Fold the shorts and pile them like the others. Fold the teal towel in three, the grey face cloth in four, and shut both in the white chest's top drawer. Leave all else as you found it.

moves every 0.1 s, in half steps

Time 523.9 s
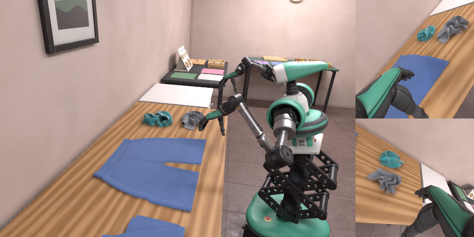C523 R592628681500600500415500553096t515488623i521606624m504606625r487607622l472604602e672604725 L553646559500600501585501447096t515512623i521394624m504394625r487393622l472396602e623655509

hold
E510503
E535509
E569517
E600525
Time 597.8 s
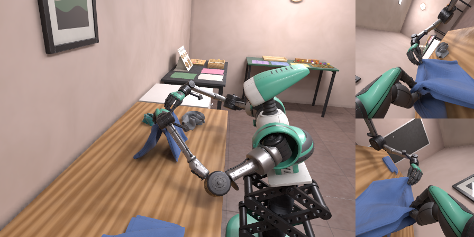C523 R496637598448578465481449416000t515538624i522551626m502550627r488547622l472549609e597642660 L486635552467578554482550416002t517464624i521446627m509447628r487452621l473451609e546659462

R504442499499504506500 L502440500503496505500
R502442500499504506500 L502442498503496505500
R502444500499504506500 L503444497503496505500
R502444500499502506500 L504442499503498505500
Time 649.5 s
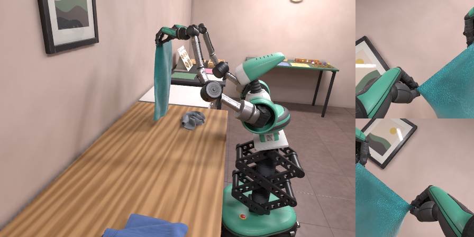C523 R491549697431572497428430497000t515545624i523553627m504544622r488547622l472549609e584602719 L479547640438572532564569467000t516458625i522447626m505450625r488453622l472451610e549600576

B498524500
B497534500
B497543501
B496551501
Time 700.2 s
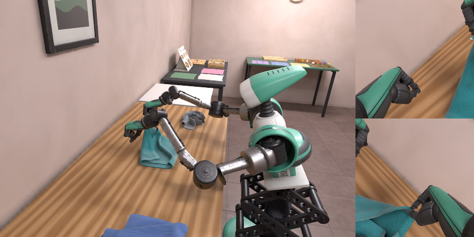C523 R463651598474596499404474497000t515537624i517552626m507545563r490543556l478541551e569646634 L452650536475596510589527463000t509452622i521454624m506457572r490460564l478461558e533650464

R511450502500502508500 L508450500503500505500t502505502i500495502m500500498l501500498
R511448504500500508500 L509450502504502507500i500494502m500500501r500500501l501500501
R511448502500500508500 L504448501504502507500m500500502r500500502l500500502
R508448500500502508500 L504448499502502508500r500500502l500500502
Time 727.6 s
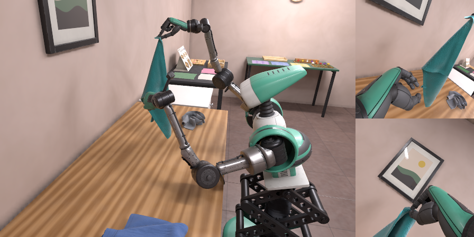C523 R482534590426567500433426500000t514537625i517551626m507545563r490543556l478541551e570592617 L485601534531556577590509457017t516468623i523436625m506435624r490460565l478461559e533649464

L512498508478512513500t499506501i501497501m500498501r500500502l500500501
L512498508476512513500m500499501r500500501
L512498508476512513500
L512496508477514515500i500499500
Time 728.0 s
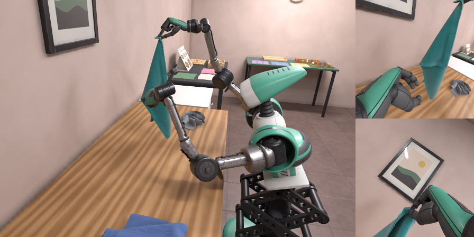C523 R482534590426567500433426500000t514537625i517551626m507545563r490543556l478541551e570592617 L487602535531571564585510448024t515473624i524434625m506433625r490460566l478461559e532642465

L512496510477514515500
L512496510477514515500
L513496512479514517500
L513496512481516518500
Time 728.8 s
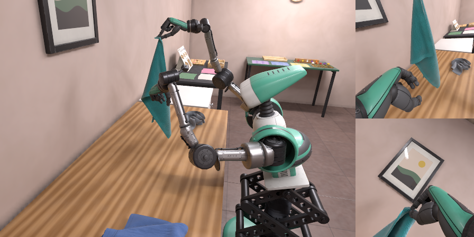C523 R482534590426567500433426500000t514537625i517551626m507545563r490543556l478541551e570592617 L491601538521590538568515428024t515473624i524434625m506433625r490460566l478461559e530632470

L516496515488520521500
L516496517487520523500
L516496517487520523500
L516496517487520523500
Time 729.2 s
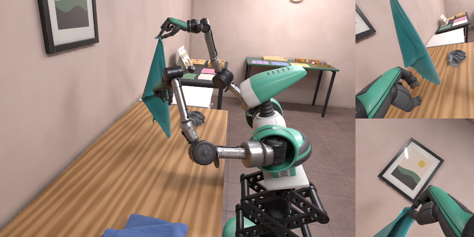C523 R482534590426567500433426500000t514537625i517551626m507545563r490543556l478541551e570592617 L494601541509596526553517417024t515473624i524434625m506433625r490460566l478461559e530630472

L516496519487520523500
L515498521487520523500
L515498521487520523500
L514496519487520523500
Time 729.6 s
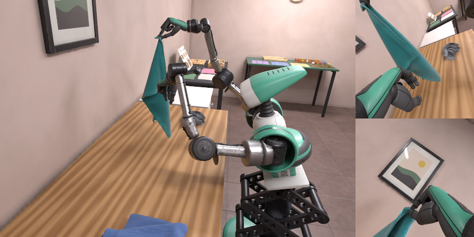C523 R482534590426567500433426500000t514537625i517551626m507545563r490543556l478541551e570592617 L496601545496599516538516409024t515473624i524434625m506433625r490460566l478461559e529627475

L515496521487520523500
L513496524486520521500
L513498524486520521500
L511496522489520523500
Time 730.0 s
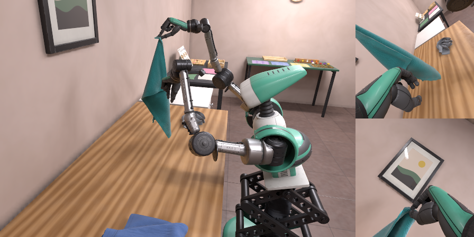C523 R482534590426567500433426500000t514537625i517551626m507545563r490543556l478541551e570592617 L498600549482598508522512403024t515473624i524434625m506433625r490460566l478461559e529624478

L511498524489518523500
L509496525491518524500
L512496526493516526500
L512498528496516528500
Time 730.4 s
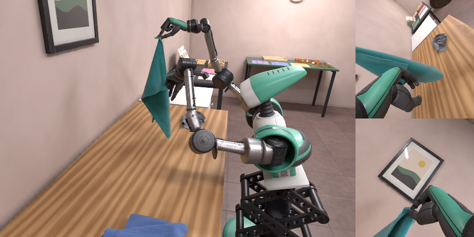C523 R482534590426567500433426500000t514537625i517551626m507545563r490543556l478541551e570592617 L500600554466594505509509401024t515473624i524434625m506433625r490460566l478461559e530623480

L513496530498514527500
L511496530498514527500
L511496532498514527500
L512496534498514527500
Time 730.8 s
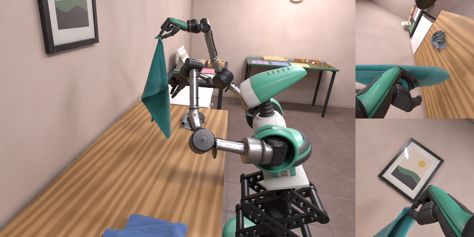C523 R482534590426567500433426500000t514537625i517551626m507545563r490543556l478541551e570592617 L501599561449586508497508400024t515473624i524434625m506433625r490460566l478461559e529623482

L512496534498514527500
L513496534498514527500
L513494534498512527500
L512496534497512525500
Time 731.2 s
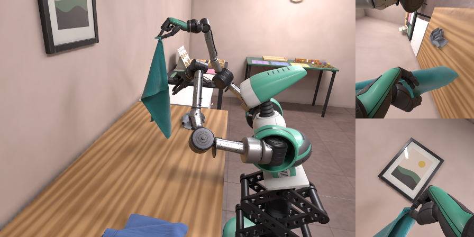C523 R482534590426567500433426500000t514537625i517551626m507545563r490543556l478541551e570592617 L503598568435575511487504401024t515473624i524434625m506433625r490460566l478461559e529623484

L511496532497512525500
L509498531499512525500
L509498531499506523500
L507498531501498522500
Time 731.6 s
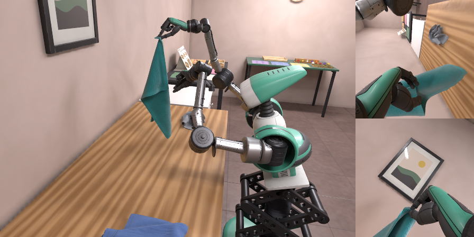C523 R482534590426567500433426499000t514537625i517551626m507545563r490543556l478541551e570592617 L504597575424564514481500402024t515473624i524434625m506433625r490460566l478461559e530623486

L505496534503492522500
L501498535503488522500
L499498533503488522500
L497500533502488520500
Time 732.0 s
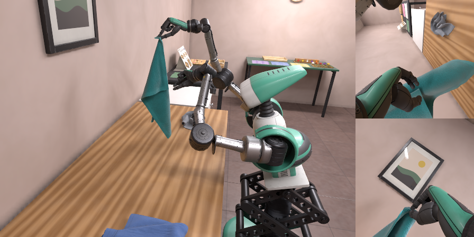C523 R482534590426567500433426500000t514537625i517551626m507545563r490543556l478541551e570592617 L504596581415551509489499401024t515473624i524434625m506433625r490460566l478461559e530622489

L495498532502488520500
L494498530502488518500
L498500519503492512500
L500500508
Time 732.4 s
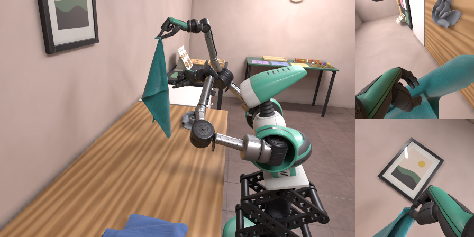C523 R482534591426567500433426500000t514537625i517551626m507545563r490543556l478541551e570592617 L503596586409542504496500400024t515473624i524434625m506433625r490460566l478461559e531621493

hold
hold
hold
hold
hold
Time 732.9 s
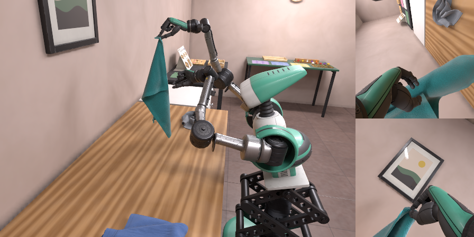C523 R482534590426567500433426500000t514537625i517551626m507545563r490543556l478541551e570592617 L503596586409542504496500400024t515473624i524434625m506433625r490460566l478461559e531621493

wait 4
L494498499
L487498499
L482498500
L482500500e500492492
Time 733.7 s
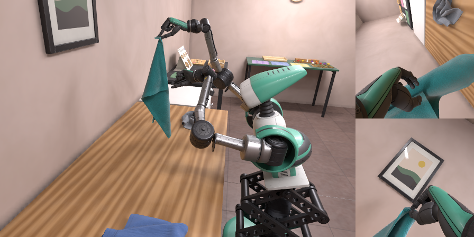C523 R482534590426567500433426500000t514537625i517551626m507545563r490543556l478541551e570592617 L501596586410542504496500400024t515473624i524434625m506433625r490460566l478461559e531621493

L481500498e499496496
L481498496e499500496
L479500496498500500500
L479498496
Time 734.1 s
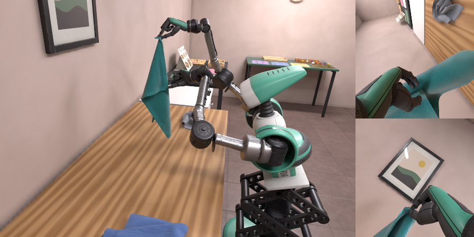C523 R482534590426567500433426499000t514537625i517551626m507545563r490543556l478541551e570592617 L496596586409542503496500400024t515473624i524434625m506433625r490460566l478461559e531620492

L481500496
L480498494
L482498494
L487500495
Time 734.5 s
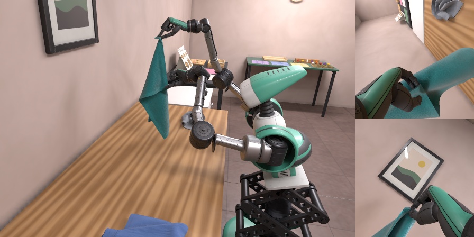C523 R482534590426567500433426500000t514537625i517551626m507545563r490543556l478541551e570592617 L492596585409542503496499400024t515473624i524434625m506433625r490460566l478461559e530621491

L493500497
hold
L500498500
hold
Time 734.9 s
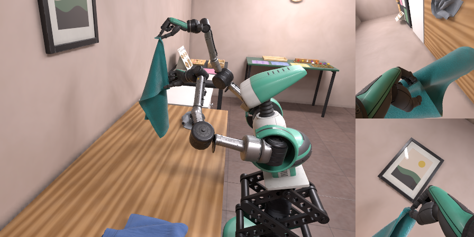C523 R482534590426567500433426500000t514537625i517551626m507545563r490543556l478541551e570592617 L491596585409542503496499400024t515473624i524434625m506433625r490460566l478461559e530621491

hold
hold
hold
hold
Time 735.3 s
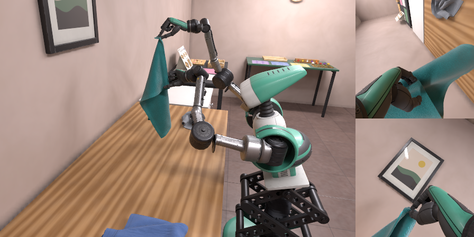C523 R482534590426567500433426500000t514537625i517551626m507545563r490543556l478541551e570592617 L491596585409542503496500400024t515473624i524434625m506433625r490460566l478461559e530621491

hold
hold
hold
hold
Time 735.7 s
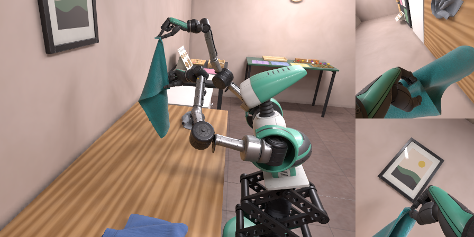C523 R482534590426567500433426500000t514537625i517551626m507545563r490543556l478541551e570592617 L491596585409542503496500400024t515473624i524434625m506433625r490460566l478461559e530621491

hold
hold
hold
hold
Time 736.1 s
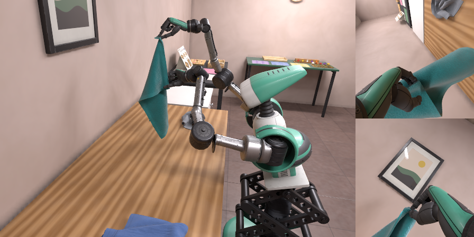C523 R482534590426567500433426500000t514537625i517551626m507545563r490543556l478541551e570592617 L491596585409542503496499400024t515473624i524434625m506433625r490460566l478461559e530621491

hold
hold
hold
hold
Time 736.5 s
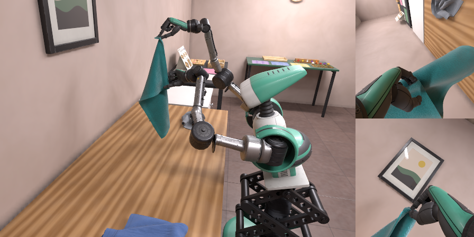C523 R482534590426567500433426500000t514537625i517551626m507545563r490543556l478541551e570592617 L491596585409542503496500400024t515473624i524434625m506433625r490460566l478461559e530621491

hold
hold
hold
hold
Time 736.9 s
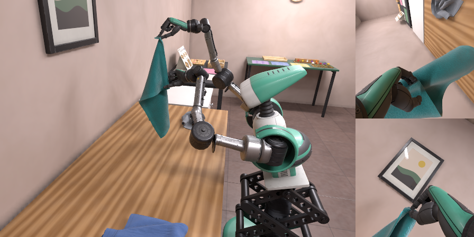C523 R482534590426567500433426500000t514537625i517551626m507545563r490543556l478541551e570592617 L491596585409542503496500400024t515473624i524434625m506433625r490460566l478461559e530621491

hold
hold
hold
hold
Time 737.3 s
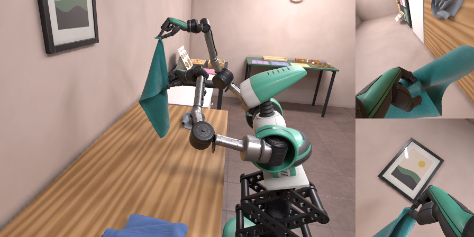C523 R482534590426567500433426500000t514537625i517551626m507545563r490543556l478541551e570592617 L491596585409542503496500400024t515473624i524434625m506433625r490460566l478461559e530621491

hold
hold
hold
hold
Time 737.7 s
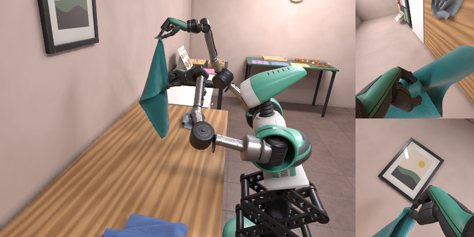C523 R482534590426567500433426500000t514537625i517551626m507545563r490543556l478541551e570592617 L491596585409542503496500400024t515473624i524434625m506433625r490460566l478461559e530621491

hold
hold
hold
hold
Lm500501500
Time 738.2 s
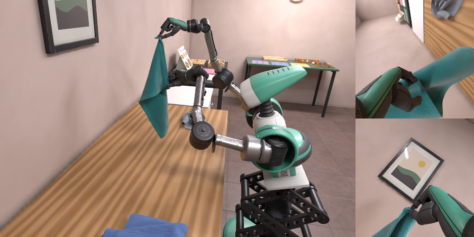C523 R482534590426567500433426500000t514537625i517551626m507545563r490543556l478541551e570592617 L491596585409542503496500400024t515473624i524434625m506433625r490460566l478461559e530621491

Lt500495500i500505500m500505500
Lm500505500
Li500505500m500505500
Lt500496500i500505500m500505500
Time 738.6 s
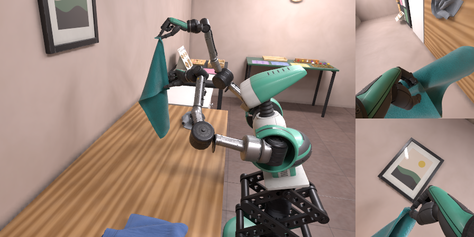C523 R482534590426567500433426500000t514537625i517551626m507545563r490543556l478541551e570592617 L491596585409542503496500400014t515468624i524439625m506439625r490460566l478461559e530621491

Li500505500m500505500
Lt500496500i500505500m500506500
Lt500496500i500505500m500506500
Lt500496500i500506500m500506500
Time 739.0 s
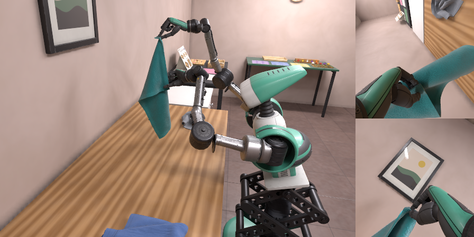C523 R482534590426567500433426500000t514537625i517551626m507545563r490543556l478541551e570592617 L491596585409542503496500400003t515464624i524445626m506446626r490460566l478461559e530621491

Lt500496500i500506500m500506500
Lt500495500i499506499m500506499
Lt500493499i499507498m500506499
Lt501491497m499505497
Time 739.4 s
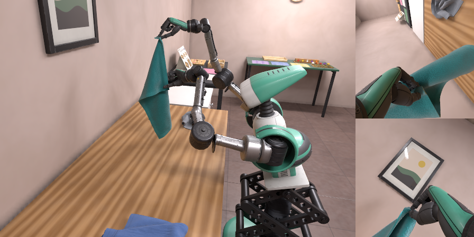C523 R482534590426567500433426500000t514537625i517551626m507545563r490543556l478541551e570592617 L491596585409542503496500400001t515465626i525449626m507449627r490460566l478461559e530621491

Lt501484495i497509497m499509495r500500497l501500498
Lt502478492i496511496m498512494
Lt502477492i496512495r500500497l501499497
Lm498511494r500500497
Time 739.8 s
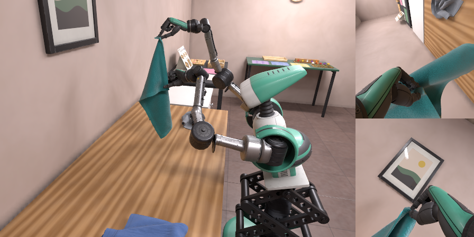C523 R482534590426567500433426500000t514537625i517551626m507545563r490543556l478541551e570592617 L491596585409542503496500400000t515465625i525450626m505450627r490460563l479460557e530621491

Lr500500497l500500498
Li495510496r500500497l500500498
Lr500500497l500500498
Ll500499498
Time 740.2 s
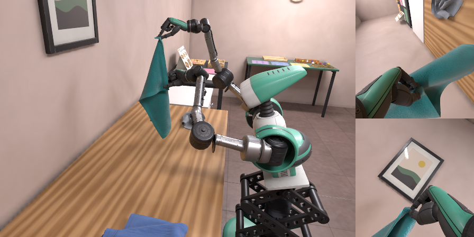C523 R482534590426567500433426500000t514537625i517551626m507545563r490543556l478541551e570592617 L491596585409542503496500400000t514464625i524449626m504450626r490460559l479460554e530621491

Lr500499497l500499498
Ll500499498
Ll500499498
Lr499499499
hold
